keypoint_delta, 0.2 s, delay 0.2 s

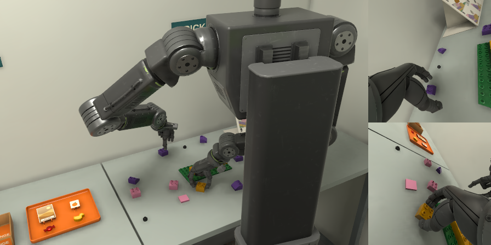R 34 796 1032, 0 100 0, -95 0 31, 37, tips 13 14 104, 20 64 106, 5 63 105, -9 34 55, -18 33 50. L -89 725 1217, 1 100 0, -26 0 -97, 54, tips 12 -6 105, 20 -72 106, 5 -73 105, -8 -34 56, -18 -33 50. Base. Camera 817, -2 46 89, 100 3 0

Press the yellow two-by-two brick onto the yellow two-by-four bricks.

R500504501478499506521499492t500506500i500491500m500493500r500500500l500500500 L500500500t500500500i500500500m500500500r500500500l500500500 B500500500
